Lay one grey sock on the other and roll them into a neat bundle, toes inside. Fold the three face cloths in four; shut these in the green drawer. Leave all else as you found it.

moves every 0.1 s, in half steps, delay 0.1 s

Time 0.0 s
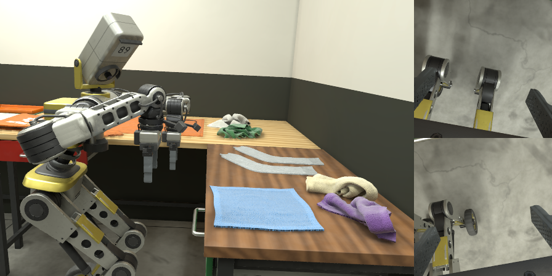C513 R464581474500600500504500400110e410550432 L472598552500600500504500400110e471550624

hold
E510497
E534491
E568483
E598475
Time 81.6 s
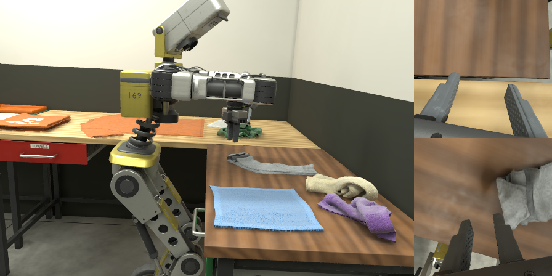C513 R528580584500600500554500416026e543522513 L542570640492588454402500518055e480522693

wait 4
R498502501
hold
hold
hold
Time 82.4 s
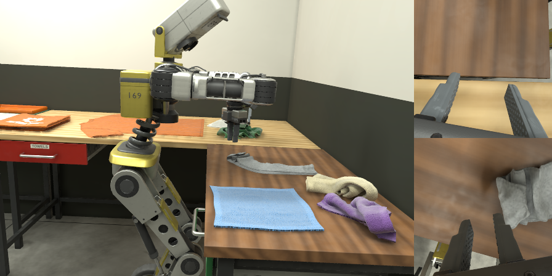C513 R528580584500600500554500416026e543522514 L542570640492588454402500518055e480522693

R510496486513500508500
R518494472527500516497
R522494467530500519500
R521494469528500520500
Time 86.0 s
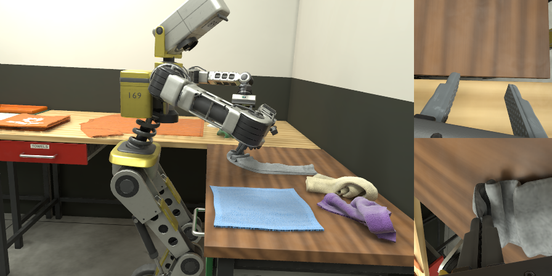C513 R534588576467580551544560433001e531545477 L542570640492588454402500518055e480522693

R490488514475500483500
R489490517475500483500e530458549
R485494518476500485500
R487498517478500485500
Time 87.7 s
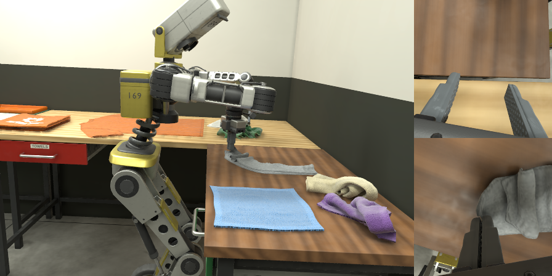C513 R526590586498600503554504416001e543528514 L542570640492588454402500518055e480522693

R488516515478500486500
R490516514478500486500
R491518516481500488500
R491516516483500489510
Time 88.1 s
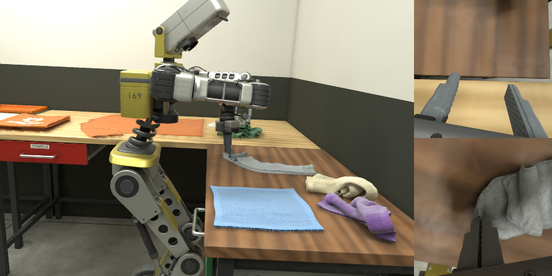C513 R524593589509599487554484417001e541527529 L542570640492588454402500518055e480522693

R491510512489500493500
R493502509497500497505
R493490509503500501500
R493478511506500504503
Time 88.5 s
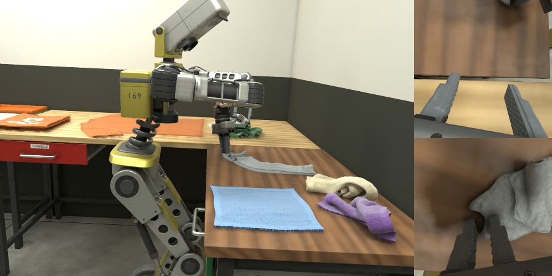C513 R522596592514597478552474419017e538528537 L542570640492588454402500518055e480522693

R496466508511500507500
R502458499514500510504
R510454486517500511500e518476449
R517454475517500511507e519482434
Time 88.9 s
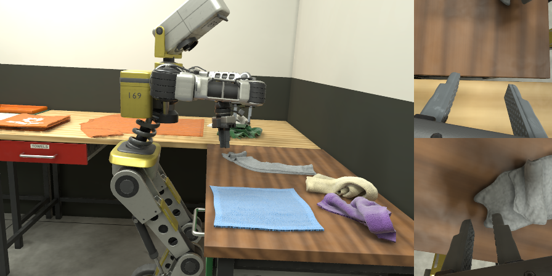C513 R522589593509599486554483417024e539526533 L542570640492588454402500518055e480522693

R524462466517500511500e517496422
R527476461517500511500e513500417
R519488474511500507500e507498447
Re501502485
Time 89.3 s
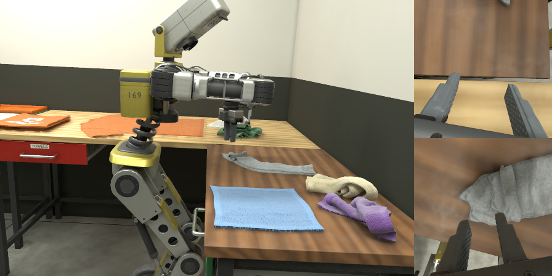C513 R526581586501600499554499416031e543523517 L542570640492588454402500518055e480522693

hold
hold
R503514503487500492497
R507526508476500485496
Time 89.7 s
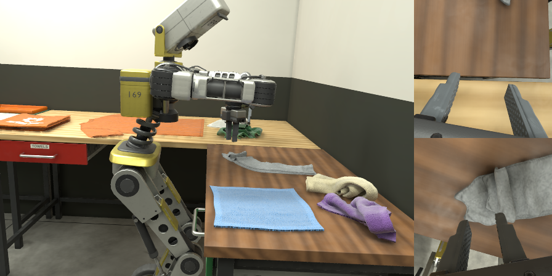C513 R527580586500600500554500416031e543523515 L542570640492588454402500518055e480522693

R508530510472500482500
R507530508472500482500
R506532506472500482500
R505536502472500482500
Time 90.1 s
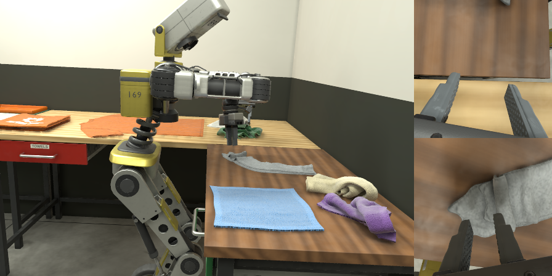C513 R529586587512597481553477418027e541522529 L542570640492588454402500518055e480522693

R507532495478500486500
R509524490486500490500
R512514485
R511508483
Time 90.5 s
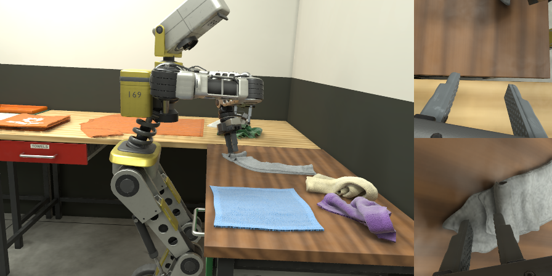C513 R531593587522591465550458424027e537524539 L542570640492588454402500518055e480522693

R510504481
R509502484500500500497
R508500487
R507500489500500500494
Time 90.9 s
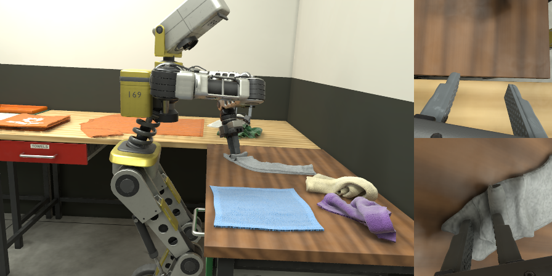C513 R533594583523591465549458424024e539524535 L542570640492588454402500518055e480522693

R502502495
R499504503500500500494
R496504506
R498502505500500500489
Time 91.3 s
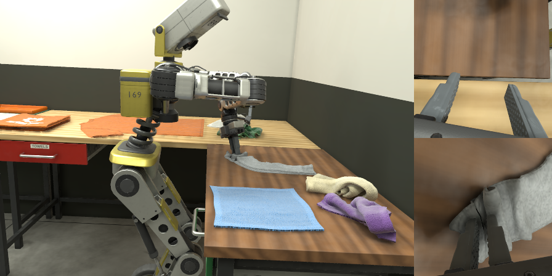C513 R533594582523591465549458424012e539524534 L542570640492588454402500518055e480522693

R498504505
R496504506
hold
hold
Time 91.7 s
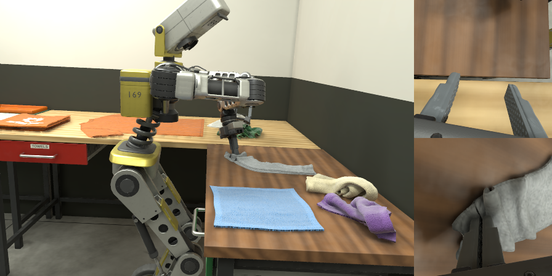C513 R533595583523591465549458424002e538525535 L542570640492588454402500518055e480522693

hold
R497490503503500501500e501488502
R494480506506500504500
R489478512508500506500
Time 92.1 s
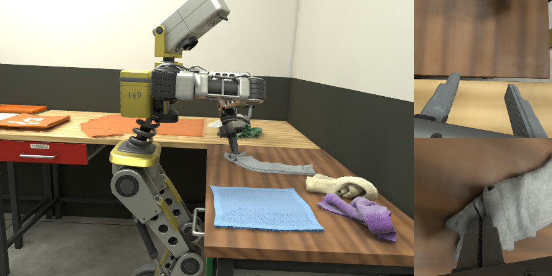C513 R532594584522591466550459423002e539524536 L542570640492588454402500518055e480522693

R484482514511500507500
R481488517512500509500
R479492520512500509500
R478498521512500509500
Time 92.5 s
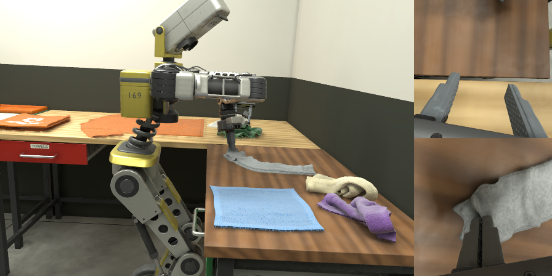C513 R529590587517595473552469420002e539523534 L542570640492588454402500518055e480522693

R478502521513500508500
R478508521513500508500
R479508520513500508500
R488506513508500506500
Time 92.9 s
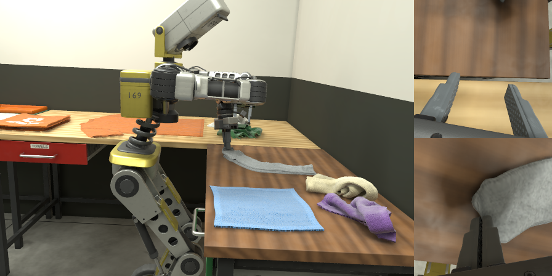C513 R524591592511598483553480418002e539525533 L542570640492588454402500518055e480522693

hold
hold
hold
R504488494511500507500
R508478487521500512500
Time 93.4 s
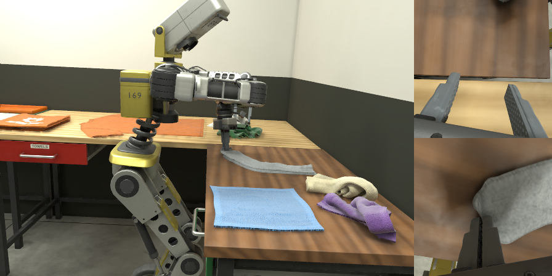C513 R523591593509598485554482417002e539526533 L542570640492588454402500518055e480522693

R512476481524500515500
R512478481522500515500
R512480481520500514500
R512482481520500514500
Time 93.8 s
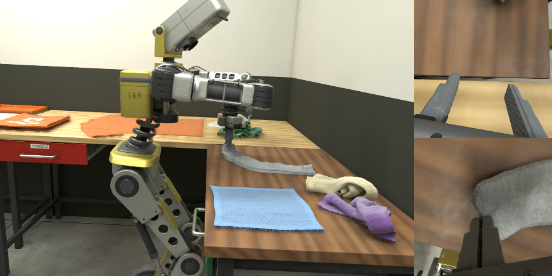C513 R525586589499600502554502416002e543527518 L542570640492588454402500518055e480522693

R514486478522500514500
R517490475522500515500
R517494475522500515500
R515496476522500515500
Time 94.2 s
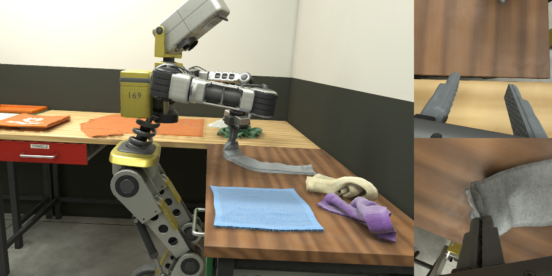C513 R528583584488598518553521418002e542531503 L542570640492588454402500518055e480522693

R515502476522500514500
R515508476524500515500
R515512478524500515500
R515512478522500515500
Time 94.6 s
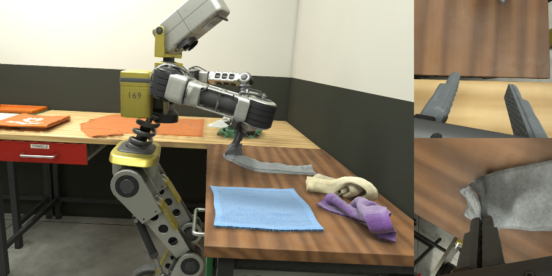C513 R531583579478591535550541424002e538537488 L542570640492588454402500518055e480522693

R512516481522500515500
R511520483522500514500
R511522483522500514500e473528465
R509524484524500515500e472528469
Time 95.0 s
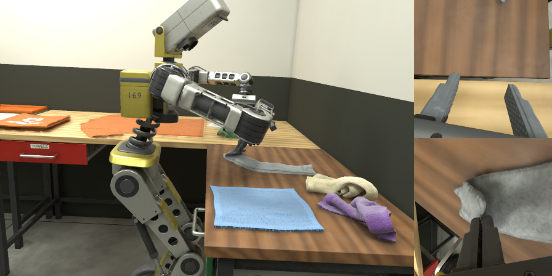C513 R534587575468581550544559432002e532544478 L542570640492588454402500518055e480522693

R509526488525500517500
R506524492524500515500
R502516495514500510500
hold
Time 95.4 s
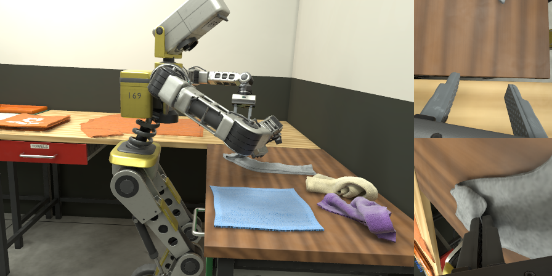C513 R536592572459566563536575445002e526551473 L542570640492588454402500518055e480522693

R500500500500500500500
hold
R498500501500500500510
R497498503
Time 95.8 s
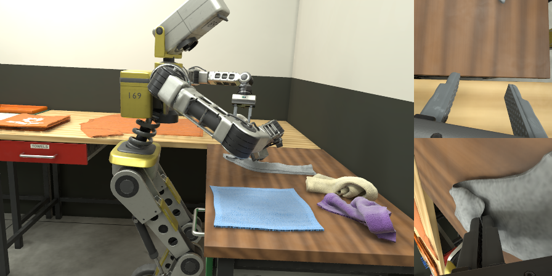C513 R536593571459564564535577446005e525552473 L542570640492588454402500518055e480522693

R499496503
R504492494494500496500
R509488484487500492500
R510486486481500488500
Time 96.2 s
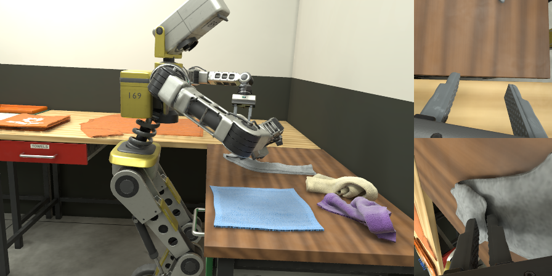C513 R537591571460567562537574444012e526551472 L542570640492588454402500518055e480522693

R506484494475500483503
R500482500472500482500
R499482503472500482500
R496488506471500483500
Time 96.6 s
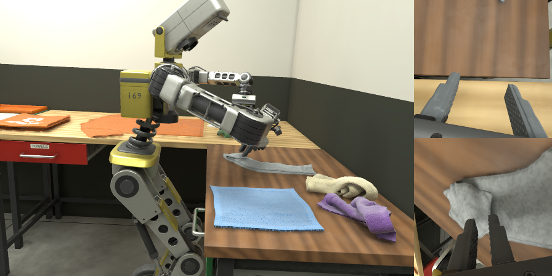C513 R538588570469582548544557431015e530544474 L542570640492588454402500518055e480522693

R493494511471500483500
R490498514470500481500
R489500517472500480500
R489502517472500482500
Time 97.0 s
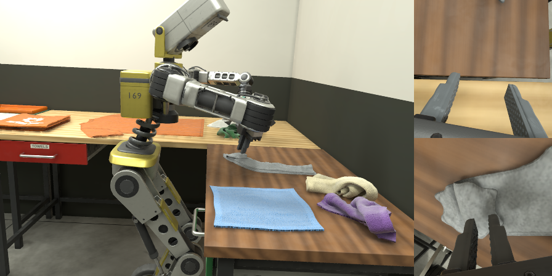C513 R536587572482594528551534421015e537537483 L542570640492588454402500518055e480522693

R491504516472500482500
R491514516472500480500e520472574
R491524516472500482500
R493524511481500490500
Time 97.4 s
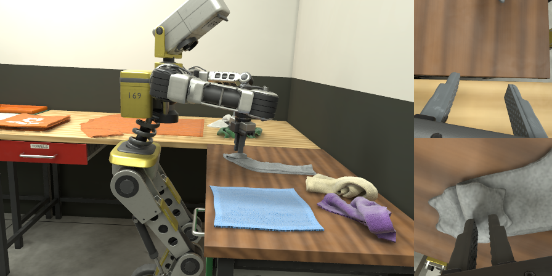C513 R534589576496600507554509416015e542531497 L542570640492588454402500518055e480522693

R498520505492500496500
R498520501497500499500
R498518501497500499500
R500510500497500499497
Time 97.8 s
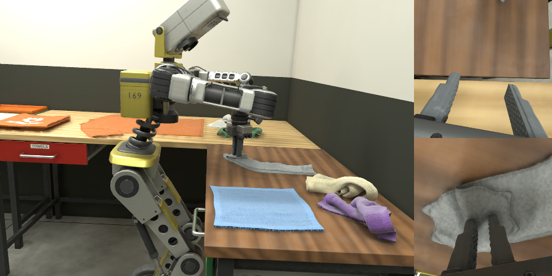C513 R533594577499600501554501416015e542531505 L542570640492588454402500518055e480522693

R500502500499500498505
R497488503499498498500
R494474508497498499507
R492470513495500498500
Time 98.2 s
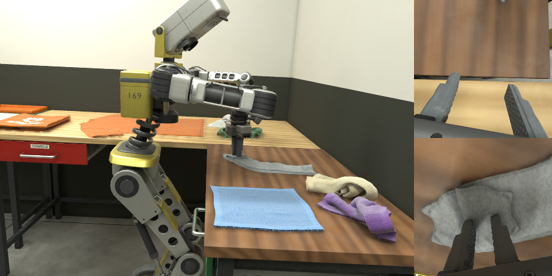C513 R533593577501600499555499416026e543531506 L542570640492588454402500518055e480522693

R490472519495502498507
R482482528495500498500
R478490533497500497507
R475496536497500499500
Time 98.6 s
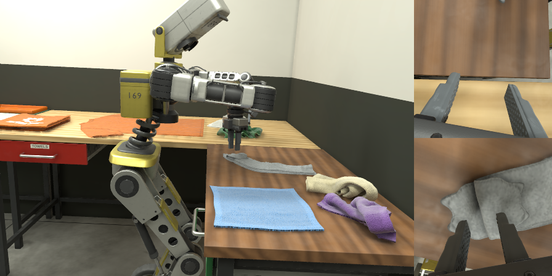C513 R529588582503600496554495416040e543528513 L542570640492588454402500518055e480522693

R477500538497500499504
R478514535
R482524528
R490518514
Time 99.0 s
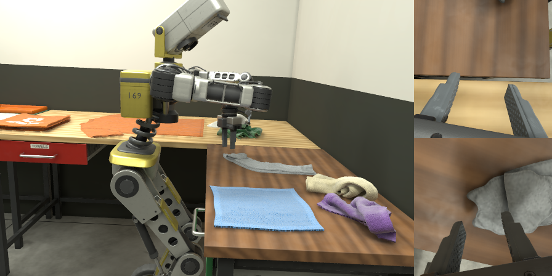C513 R525589590503600494554493416044e542529523 L542570640492588454402500518055e480522693

hold
hold
R500500500
R501504502500500500494
R503516503
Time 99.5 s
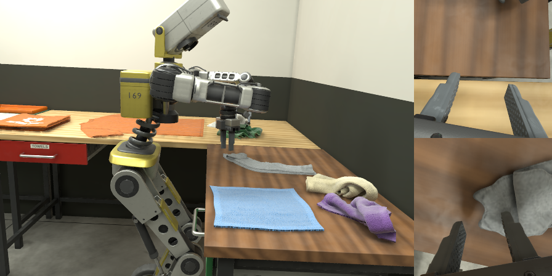C513 R524591591504600494554493416044e541530525 L542570640492588454402500518055e480522693

R507530502
R506528500
R502520499500500500493
R501510497
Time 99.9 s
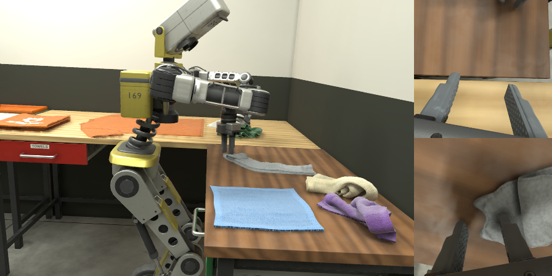C513 R525596591504600494554493416038e541533525 L542570640492588454402500518055e480522693

R504504494497500499494
R506504492
R507504491495500498493e502490499
R507504489494500496500
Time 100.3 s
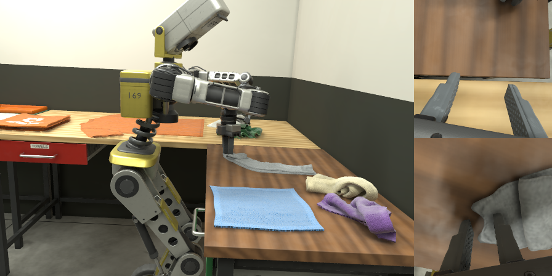C513 R525597591504600494554493416026e541533525 L542570640492588454402500518055e480522693

R507504489492500494492
R507504489490502495500
R507504489490502495494
R509502488489500493494
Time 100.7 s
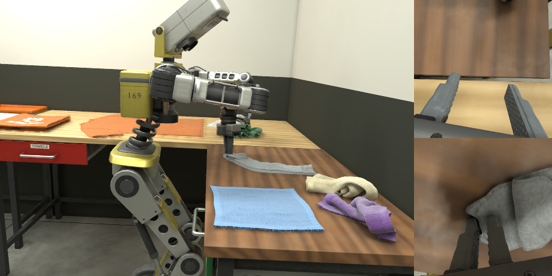C513 R526596590506599489554488417012e541531526 L542570640492588454402500518055e480522693

R506502492489500493500
R504502494494500494500
R504502494497500497500
hold
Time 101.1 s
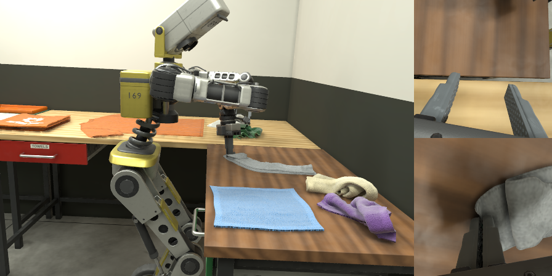C513 R527596588511598483553480418003e540530529 L542570640492588454402500518055e480522693

R501502497
hold
hold
R501488497503500503500
R501474497509500507500
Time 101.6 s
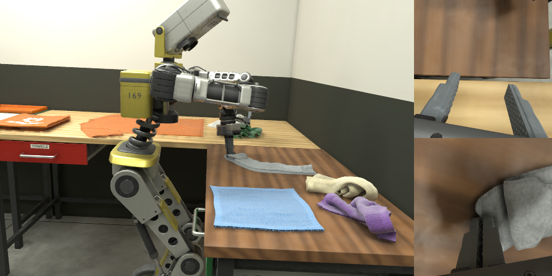C513 R527596588511598483553480418003e540530529 L542570640492588454402500518055e480522693

R502470495513500508500
R505472490516500509500
R508474487517500511500
R511478483517500511500
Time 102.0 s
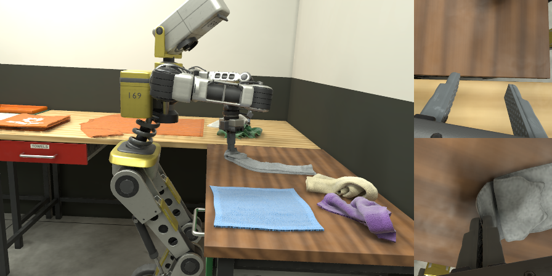C513 R528590586504600494554493416003e542529521 L542570640492588454402500518055e480522693

R512482481517500511500
R512486479517500511500
R513494476516500509500
R513500476516500509500
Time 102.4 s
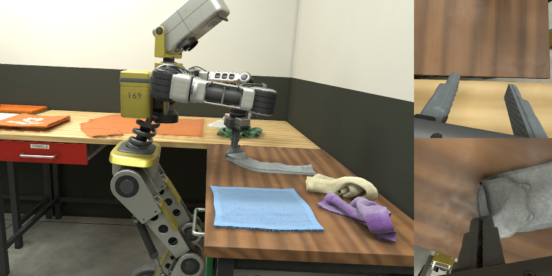C513 R531586582496600507554508416003e543529508 L542570640492588454402500518055e480522693

R514506478515500512500
R514510478515500512500
R514514478514500510500
R512518481513500508500
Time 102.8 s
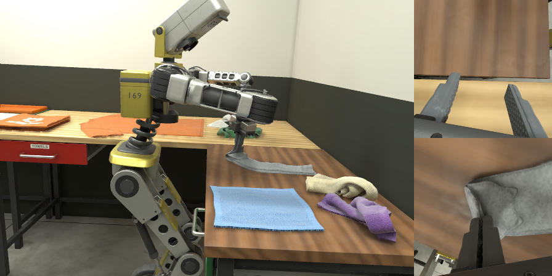C513 R534588577488598518553522418003e541533496 L542570640492588454402500518055e480522693

R509524484513500506500
R509526488508500506500
R504516494503500503500
R501506497
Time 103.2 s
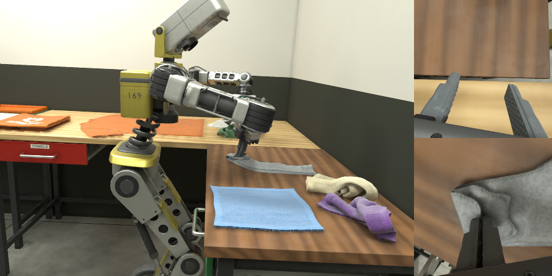C513 R536592574483595526552531420003e538538488 L542570640492588454402500518055e480522693

hold
hold
R502504499491500493500
R502508499481500488511
R503506497478500485500e515476537
